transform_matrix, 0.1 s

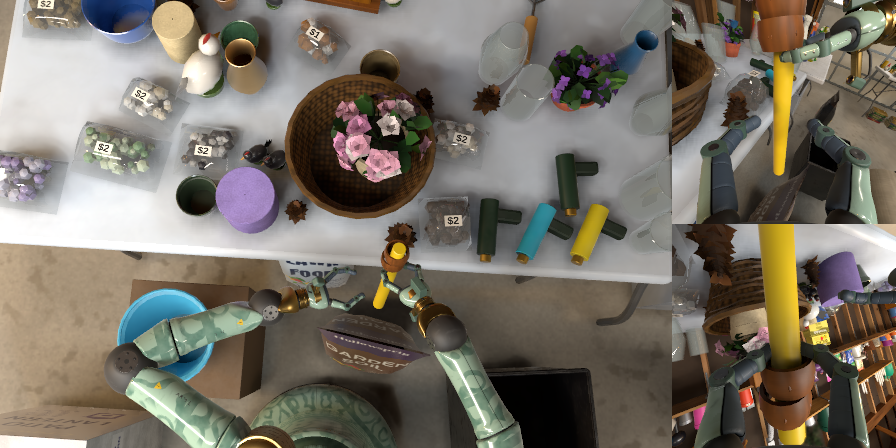R 443 268 204, 16 85 -50, -94 28 18, 15, tips 0 -12 95, 0 14 95. L 370 290 172, 88 -42 -22, -38 -90 21, 36, tips 0 24 96, 0 -23 97. Camera 259 225 1389, 13 14 -98, 75 -66 0
right matrix: -0.294 -0.943 0.156 0.443 -0.442 0.279 0.853 0.268 -0.847 0.182 -0.499 0.204; gripper: 0.015; thumb: 0.000 -0.012 0.095; index: 0.000 0.014 0.095
left matrix: 0.285 -0.380 0.880 0.370 0.102 -0.901 -0.422 0.290 0.953 0.210 -0.219 0.172; gripper: 0.036; thumb: 0.000 0.024 0.096; index: 0.000 -0.023 0.097

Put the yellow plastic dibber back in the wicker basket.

right matrix: -0.294 -0.943 0.155 0.444 -0.442 0.279 0.853 0.268 -0.847 0.182 -0.499 0.204; gripper: 0.001; thumb: 0.000 0.021 0.069; index: 0.000 -0.026 0.046
left matrix: 0.286 -0.380 0.879 0.376 0.102 -0.901 -0.423 0.287 0.953 0.210 -0.219 0.171; gripper: 0.037; index: 0.000 -0.024 0.096
